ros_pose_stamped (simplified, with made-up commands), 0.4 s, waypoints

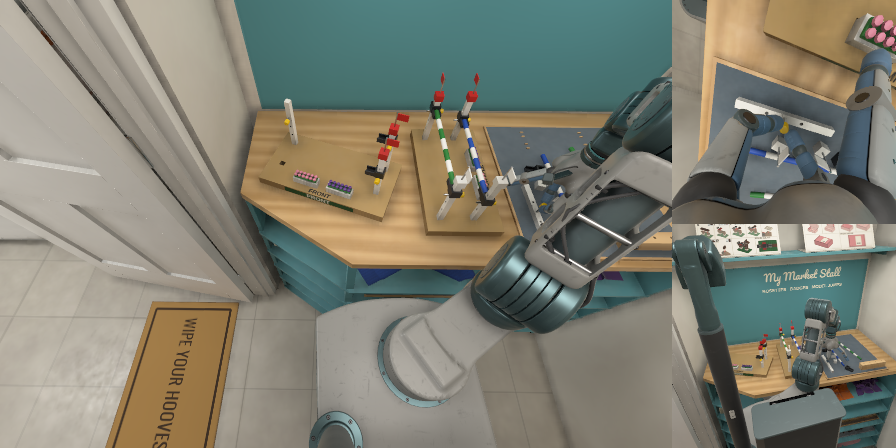R 392 -383 62, 0 0 -100, 87 -49 0, 9, tips 0 -14 157, 118 0 143, 0 14 157, -114 0 146. Base. Camera 7 159 673, 50 -3 -87, -5 -100 0
pose: {position: {x: 0.3922, y: -0.3825, z: 0.0617}, orientation: {x: -0.862, y: -0.507, z: -0.002, w: 0.002}}
gripper: {position: 0.0092}
thumb: {thumb_x: 0.0000, thumb_y: -0.0139, thumb_z: 0.1573}
index: {index_x: 0.1184, index_y: 0.0000, index_z: 0.1432}
middle: {middle_x: 0.0000, middle_y: 0.0143, middle_z: 0.1572}
ring: {ring_x: -0.1144, ring_y: 0.0000, ring_z: 0.1455}
base: {forward: 0.0000, left: 0.0000, turn_left: 0.000}

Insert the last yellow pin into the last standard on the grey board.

pose: {position: {x: 0.3903, y: -0.3816, z: 0.0708}, orientation: {x: -0.862, y: -0.507, z: -0.002, w: 0.001}}
gripper: {position: 0.0229}
thumb: {thumb_x: 0.0000, thumb_y: -0.0224, thumb_z: 0.1576}
index: {index_x: 0.1204, index_y: 0.0000, index_z: 0.1422}
middle: {middle_x: 0.0000, middle_y: 0.0230, middle_z: 0.1576}
ring: {ring_x: -0.1174, ring_y: 0.0000, ring_z: 0.1435}
